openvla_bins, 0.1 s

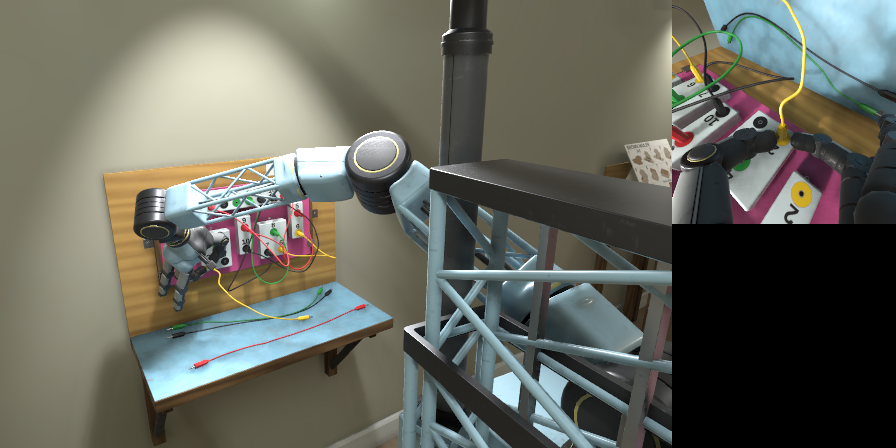R -325 107 1158, 14 45 88, -68 69 -25, 15, tips 0 -20 157, 30 120 160, 0 18 160, -30 124 158. Base. Camera 1342, -1 -96 -29

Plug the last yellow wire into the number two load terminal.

129 129 127 127 128 128 26 128 128 128 128 128 128 128 128 128 128 128 128 128 128 128
